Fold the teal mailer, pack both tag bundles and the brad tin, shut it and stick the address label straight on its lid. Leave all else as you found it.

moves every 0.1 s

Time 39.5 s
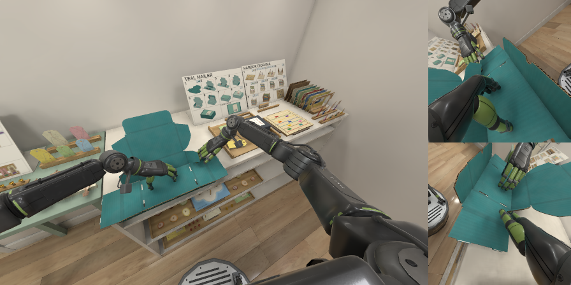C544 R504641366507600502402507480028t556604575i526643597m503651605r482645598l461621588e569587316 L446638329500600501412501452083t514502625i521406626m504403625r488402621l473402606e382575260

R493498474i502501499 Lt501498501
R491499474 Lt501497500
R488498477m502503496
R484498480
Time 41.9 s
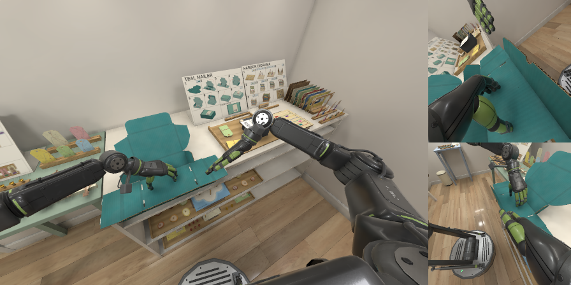C544 R521610319508577437404522516028t556604575i527644596m504650606r482645597l461621588e600581305 L446638329500600501412501452084t514503624i521404626m504404625r488402621l473402606e382574260

R516494477486509496500 L498509496t501499501
R515499477486509496500
R512510480487508497500
R506529489493505498500 Lt501498500
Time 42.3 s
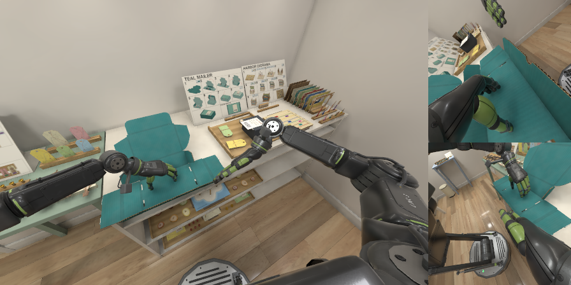C544 R527612310503564423407531522028t556604575i527644596m504650606r482645597l461621588e607581298 L446638329500600501412501452084t514503625i521404626m504404625r488402621l473402606e382574260

R501541496497502499500
R499538499
R496526503
R492512511 Lt501499500
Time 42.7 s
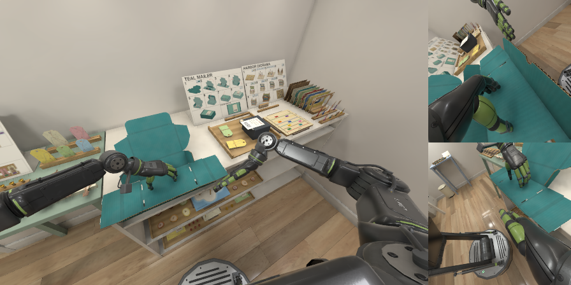C544 R526626311502562422408532523028t556604575i527644596m504650606r482645597l461621588e606586296 L446638329500600501412501452084t514503624i521404626m504404625r488402621l473402606e382574260

R488503519
R486499523
R485499523
R483499522
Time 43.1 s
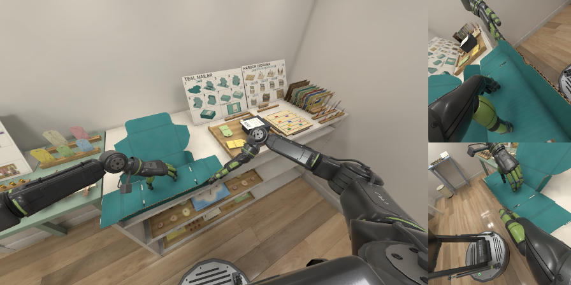C544 R520627320502562422408531522028t556604575i527643597m504650606r482645597l461621588e598588302 L446638329500600501412501452085t514503624i521404626m504404625r488402621l473402606e382574260

R481499519
R478499515 Lm500499501
R475499510m500503497e479499513
R474499504m500504496
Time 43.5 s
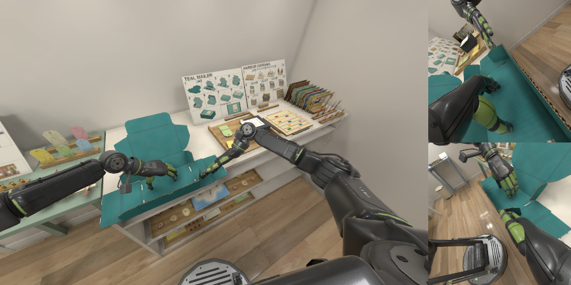C544 R511626326502563422408531522028t556604575i527642598m504652605r482645598l461621588e588589308 L446638329501600501412501452085t514503624i521404626m504404625r488402621l473402606e382574260

R474499498m500503496
R475499490m500503497
R478499484i501501498m500502497
R483500480m500502497
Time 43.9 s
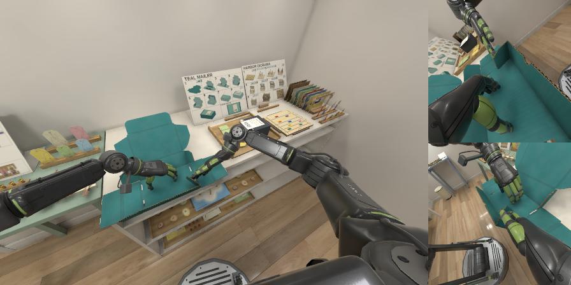C544 R502626323502563422408532523030t556604575i526644597m504654602r482645598l461621588e583590310 L446638329501600501412501452084t514503624i521404626m505404625r488402621l473402606e382574260

R488500481i501501499m500499500
R494499489m500499501
Ri501500501
R500499500
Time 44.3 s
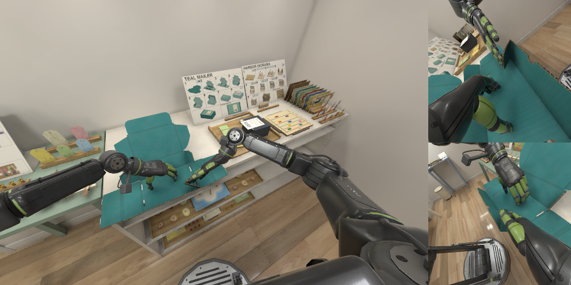C544 R499626318502563422408532523030t556604575i527645595m504653602r482645598l461621588e583592309 L446638329501600501412501452084t514503624i521404626m504404625r488402621l473402606e382574260

Ri501500500
R502495501
R505483505
R509470509501500500500
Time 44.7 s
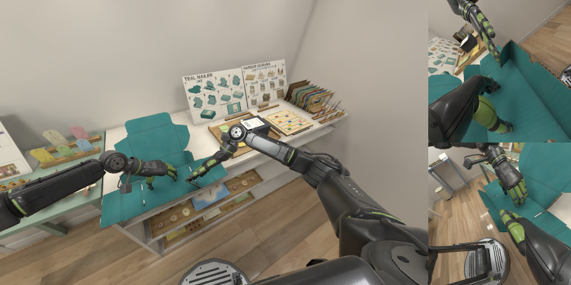C544 R500622320502563422408531523030t556604575i527645595m504653602r482645598l461621587e583590310 L446638329501600501412501452084t514503624i521404626m504404625r488402621l473402606e382574260

R513459509502499501500
R518462507504499502500i499498502
R521484502509498505500
R522505497513497507500e529497485
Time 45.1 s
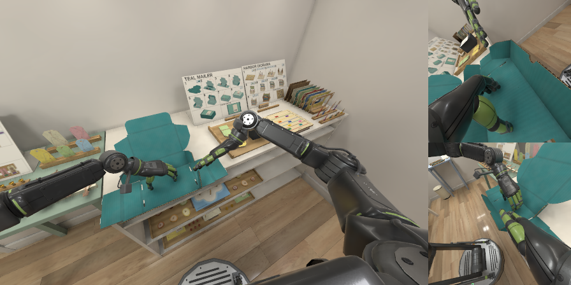C544 R508612322500571429406524524029t556604575i527643597m504653602r482645598l461621587e590585309 L446638329501600501412501452084t514503624i521404626m505404625r488402621l473402606e382574260

R522516495515497508500
R521518495516497509500
R521519495516496509500
R521519495516496509500
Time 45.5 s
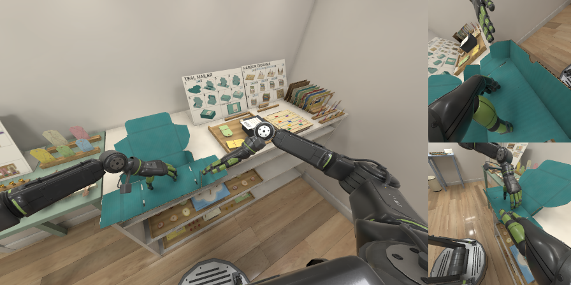C544 R517620321493585448403506522029t556604575i526643597m504653602r482645598l461621587e603585300 L446638329500600501412501452084t514503624i521404626m504404625r488402621l473402606e382574260

R521519495516497508500
R521519495516497508500
R521519494516497509500
R521519494516497509500
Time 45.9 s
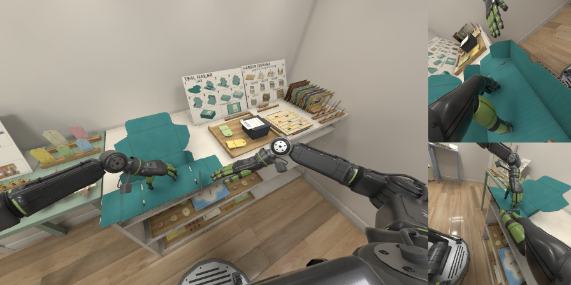C544 R526629320483594469402488517029t556604575i526643597m504653602r482645598l461621587e614584288 L446638329500600501412501452084t514503624i521404626m504404625r488402621l473402606e382574260

R520520494516497508500
R517523494516499507500
R509526493516504506500
R502530492515508504500
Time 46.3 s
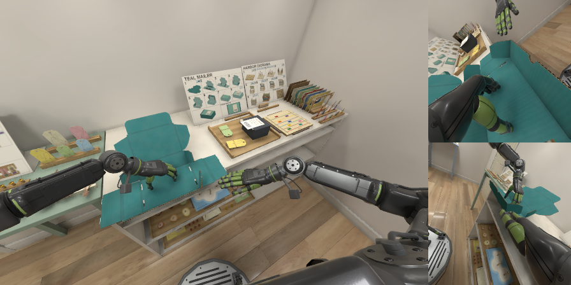C544 R532640318474596492404475515029t556604575i526643597m504653602r482645598l461621587e622581277 L446638330500600501412501452084t514503624i521404626m504404625r488402621l473402606e382574260

R497531492514510502500
R495530492514511502500
R494525493512510502500
R495522494510509502500
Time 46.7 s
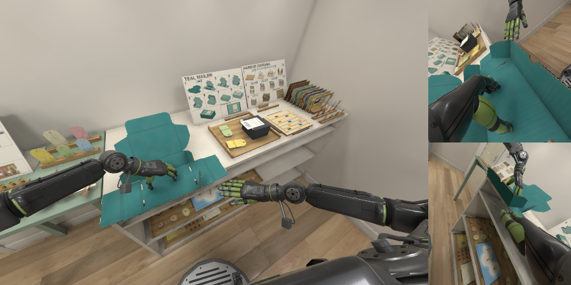C544 R530652317472595514408469524029t556604575i526643597m504653602r482645598l461621587e624582271 L446638330500600502412501452084t513503624i521404626m504404625r488402621l473402606e382574260

R493520495510508502500
R492520495510508502500
R492521496510508501500
R488517508510509499500
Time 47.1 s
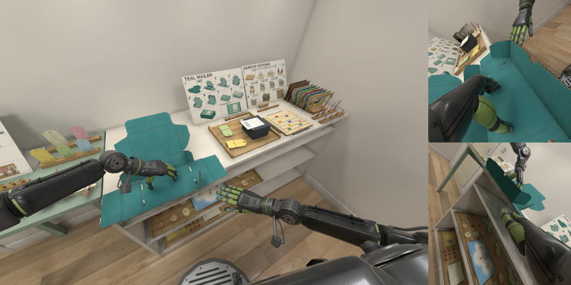C544 R527661315472591530412463530029t556604575i526643597m504653602r482645598l461621587e622594260 L446638330500600501412501452084t513503624i521404626m504404625r488402621l473402606e382574260

R478510526510509497500
R473503533509508496500
R476499530507506496500
R484499520504504497500
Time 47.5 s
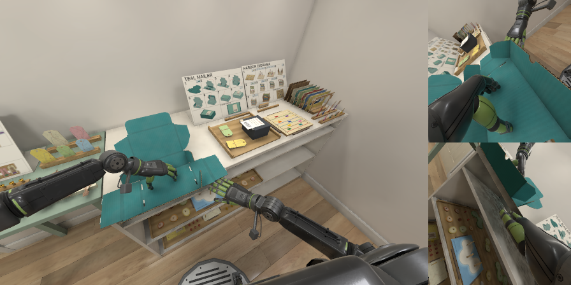C544 R518662328480588543414463535029t556604575i526643597m504653602r482645598l461621587e606615252 L446638330501600501412501452084t513503624i521404626m504403625r488402621l473402606e382574260

hold
R499499501
hold
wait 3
R498500500
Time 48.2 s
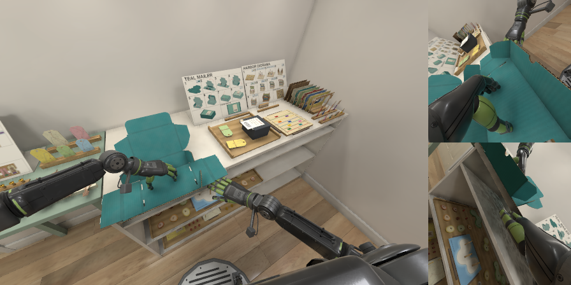C544 R517662329481588544414463536029t556604575i526643597m504653602r482645598l461621587e603617252 L446638330500600501412501452084t513503624i521404626m504403625r488402621l473402606e382574260

hold
hold
R500498501
R500490502501500500500
R499482503502499499500
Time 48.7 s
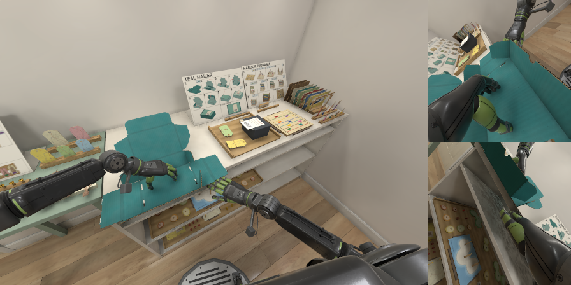C544 R517661329481588544414463535029t556604575i526643597m504653602r482645598l461621587e603617252 L446638330500600501412501452084t514503624i521404626m504403625r488402621l473402606e382574260

R499478504r500499500
R499478506501497499500r500499500
R498480508500492499500m499501499r500501499
R497484510497487500500
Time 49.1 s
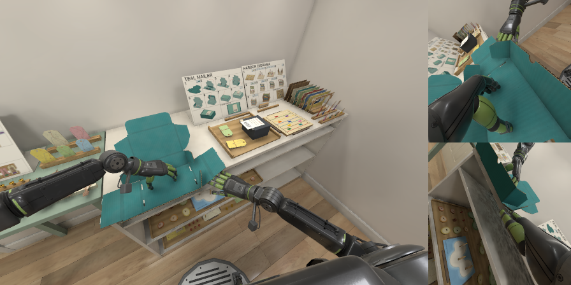C544 R516652332480587544411464529029t556604575i526643597m505652604r483644598l461621587e607613259 L446638330500600501412501452084t513503624i521404626m504403625r488402621l473402606e382574261

R498486512494485501500m499502498
R498486512492485501500i500501499m499502498
R497487511491486500500m499502497l499500500
R494487510490487500500i500502498m500501498
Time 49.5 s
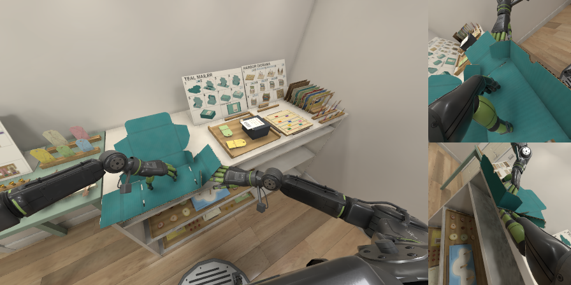C544 R515647336472591530407467513028t556604575i527642599m504652604r483645597l461621587e612599278 L446638329500600501412501452085t514503624i521404626m504404625r488402621l473402606e382574260

R491487508489487500500i500503497m500502497l500500499
R489486507489486500500m500503497l500501499
R488487506489486499500i500502497l500500499
R486487506490486498500i500504494m500502497l500500499
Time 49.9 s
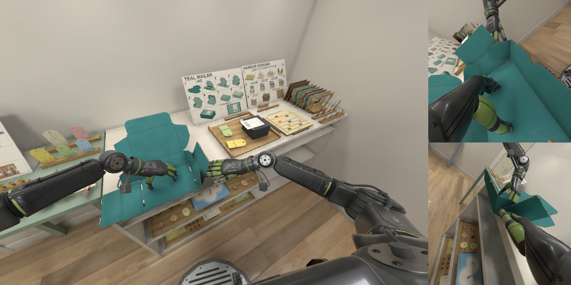C544 R511642339469595510405469499029t556604575i527643598m504653603r483645597l460621588e605598289 L446638329500600501412501452085t514503624i521404626m504404625r488402621l473402606e382574260

R486489504492488497500i500503496m500503496l500502497
R489491503493492497500
R501496503493500497500i500500501
R514500505493508497500i500498502
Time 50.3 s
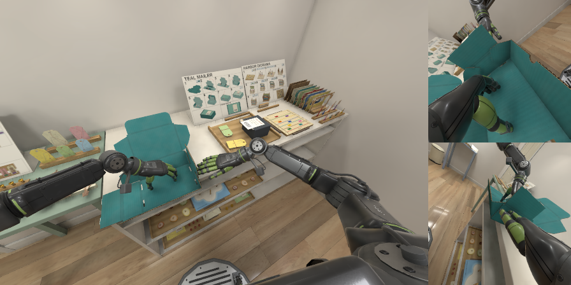C544 R508639340472596496404472491031t556604575i527646594m504654601r483645597l460623585e598597296 L446638329501600501412501452085t514503624i521404626m505404625r488402621l473402606e382574260

R522502507492514497500i500498502
R521501507490515497500i500499501m501501499
R515499505489515498500m501500500
R510497503488515500500m500498502
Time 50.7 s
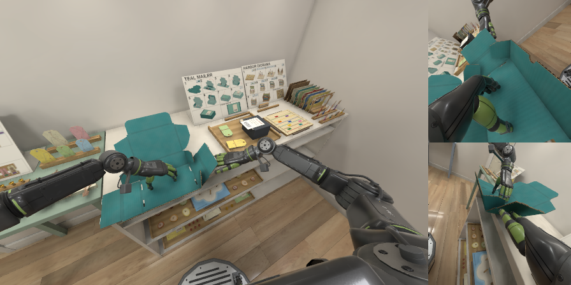C544 R516639343474596488404476515031t556604575i526644597m505656599r483645597l460623585e602595294 L446638329501600501412501452085t514503624i521404626m504404625r488402621l473402606e382574260

R508496502487515501500
R507496502487514501500m500499502
R506496502488514501500
R506496503488514501500m500499501
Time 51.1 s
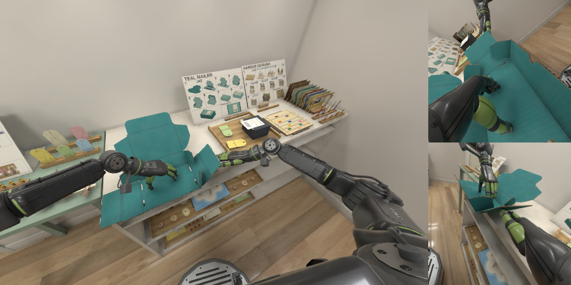C544 R520638344469592476411480540030t556604575i527644597m505654601r483645597l460623585e605594292 L446638329501600501412501452085t514503624i521404626m504404625r488402621l473402606e382574260

R501494507488514503500m500501499
R497491513488514504500m500500499
R493489516488513505500e495498507
R491488518488513506500m500499501 L498507496
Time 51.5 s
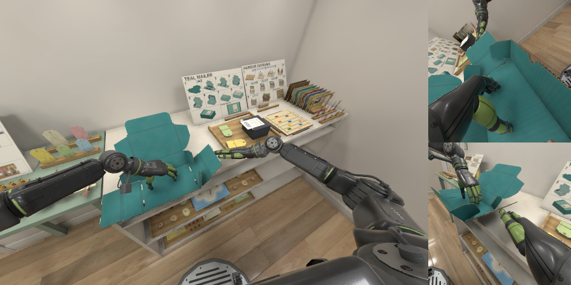C544 R519635348460586468420484558030t556604575i527644597m505654602r483645597l460623585e605593293 L446638329500600501412501452085t514503624i521404626m504404625r488402621l473402606e382574260

R491489518489513507500 L498495496t501502501i500497500m500496501r500498500l500498499
R491489518489514507500 L498481495498499501500t501503500i500496500r500497500
R492489517489514506500 L501472493499493501500t501513496i500487496m500488497r500488498l500493496
R492488516489514506500 L502472489498487502500m500489497r500488498
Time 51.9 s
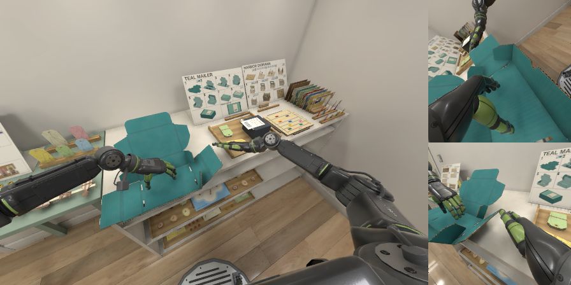C544 R515630356443574463437490577030t556604575i527644597m505653602r483645597l460623585e602594294 L446632327500600500414499449096t515508624i521397625m504397625r488397621l473399604e381571258

R492488516489513507500 L503479487497483503500
R491489516489513507500 L503484487497481503500l499496497
R493490515490512506500 L503487487497481502500
R495492511493509504500 L502487488496482502500l499496497
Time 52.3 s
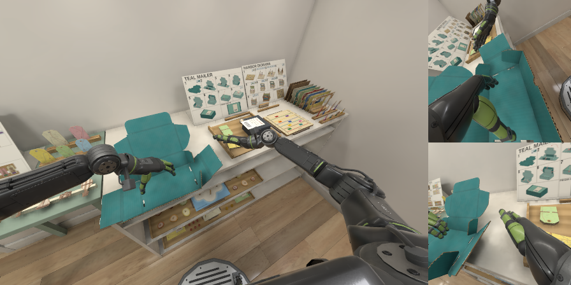C544 R511625363431563464452497588030t556604575i527644597m505653602r483645597l460623585e599594297 L447625323497600495428494431096t515516621i521390622m504390623r488389620l473395602e378566256

R497495505496505502500 L503487488496482503500
R498498501 L504487487497481503500
L504487487497481502500
L503487487497482502500
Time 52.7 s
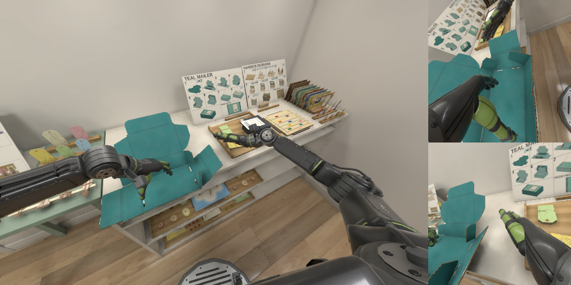C544 R510624365427559465458501591030t556604575i527644597m505653602r483645597l460623585e599594298 L449619317495599489453488412096t515517621i521390622m504390623r488389620l472394601e378564256

L503489488497482502500e503493507
L504491490497482502500l499496497e506493511
L506496494497481502500
L508503497497481501500
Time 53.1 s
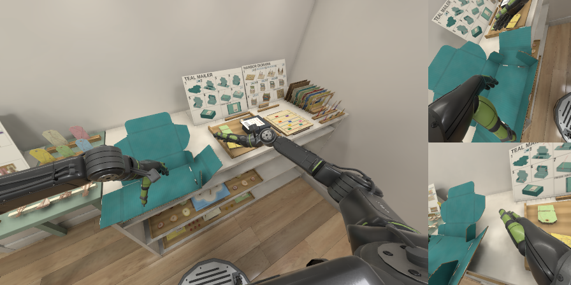C544 R510624365427559465457501591030t556604575i527644597m505653602r483645597l460623585e599594298 L451616313496599483479483404096t515517621i521390622m504390623r488389620l472394601e380562260

L510507500498482500500
L510508501498482500500
L509508501498481500500l499496497
L509509501498481500500
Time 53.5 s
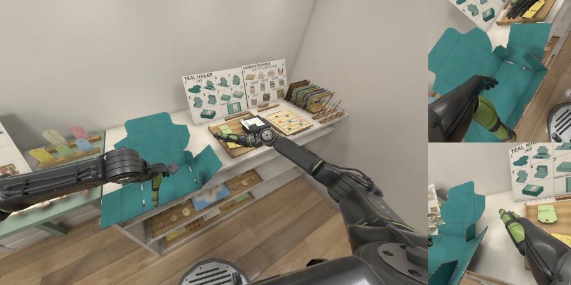C544 R510624365427559465457501591030t556604575i527644597m505653602r483645597l460623585e599594298 L454619313501598480502480402096t515517621i521390622m504390623r488389620l472393601e385565267

L509509502499481500500
L509511501499482500500
L508520501499485500500e514512512
L506530501499488500500e513515509
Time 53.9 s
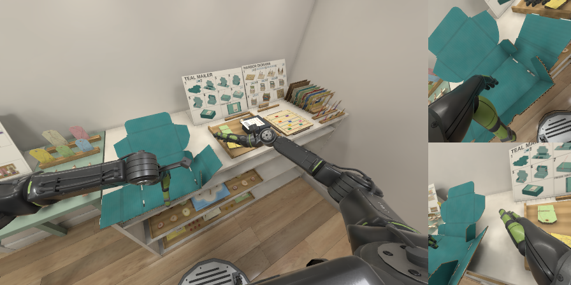C544 R510624365427559465457501590030t556604575i527644597m505653602r483645597l460623585e599594298 L459626314507597479531478408096t515517621i521390622m504390623r488389620l472393600e391570273

L503527501500492500500
L501520500
L500514499
L500512498
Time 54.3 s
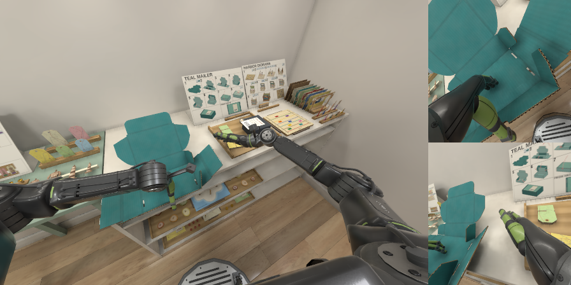C544 R510624365427559465457501591030t556604575i527644597m505653602r483645597l460623585e599594298 L460635315508598480538478410096t515517621i521390622m504390622r488389620l472392600e394574274

L500509498
Lm500498501
Lm501497502
L499507497
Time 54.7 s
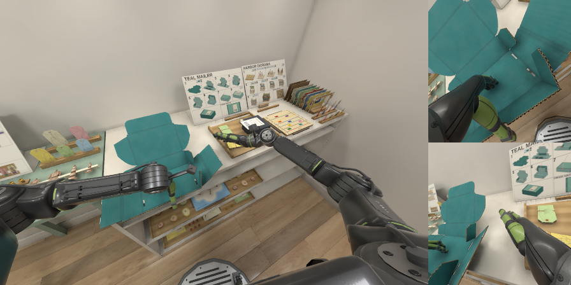C544 R509624365427559465457501591030t556604575i527644597m505653602r483645597l460623585e598594298 L460636316507598482538481410096t515517621i521390622m503392622r488389620l472392600e394575275

Lm501495501
L499509496m501494501
L499510496496500498500
Lm502493501
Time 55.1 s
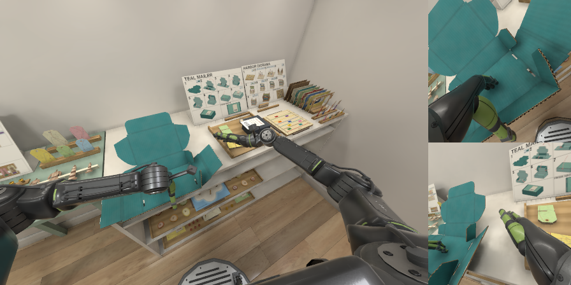C544 R509624366427559465457501590030t556604575i527644597m505653602r483645597l460623585e598594299 L460636316507598483539482410096t515517621i521390622m503392623r488389620l472392600e394575275

Lm502492501
L499510497m502492501
Lm502491500
hold
Rt510492504i499495506m500498502r500499501 Lm502490500
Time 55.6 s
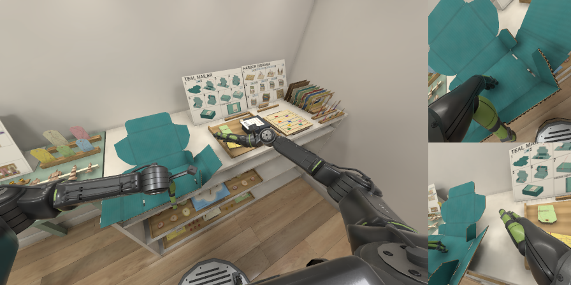C544 R509624366427559465457501591030t556604575i527644597m505653602r483645597l460623585e598594299 L460636317507598484539482410096t515517621i521390622m504392623r488389620l472392600e394576276

Rt523467520i497484515m500489510r501494506l501499502
Rt514438538i496476520m499475518r502482515l503495506 Lm502489500
Rt479416544i496470520m499464518r503478517l507489512
Rt441417529m500466512r503476515l508488512 Lm503488499
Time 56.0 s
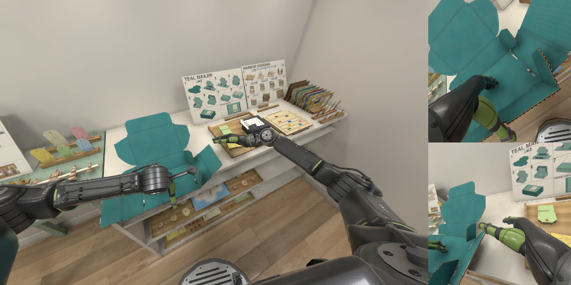C544 R509624366427559465457501590065t571543613i522619618m504627621r485628612l464618591e598594299 L460636317507598484539483410096t515517621i521390622m504391624r488389620l472392600e394576276

Rt447447510i499487506r503481509l508488510
Rt469473498r502487505 Lm503488498
Rt489491497m500498500r501493502l502496503 Lm503487498l500498499
R497500501t495497499i500501500m500498500r500495501l501497502 Lm501494500r500501500l500501500
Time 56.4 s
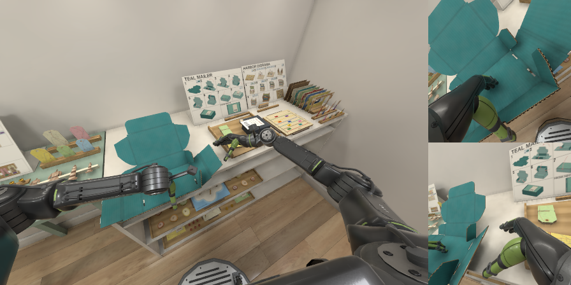C544 R509623366427559465457501590096t517489624i521604625m504606625r488608621l471606601e598594299 L460636316507598484539483410096t515517621i521390622m504391623r488389620l472391599e394576276

R487503505499498499500i500501500r500497500 L498510499t500495502i500502501m500499501
R475507510498496499500t499502501i500499500m500497500r500497500l501497502 Lt500490503i500505502m500502501r500502501l500502502
R464509515496493498500r500498500 L498509499t500483504i500508503m501504501
R457511517496492498500t500503501i500498500m500497500r500497500l500498501 L498509499t500483503i500508502m501504502r500503501l500502502
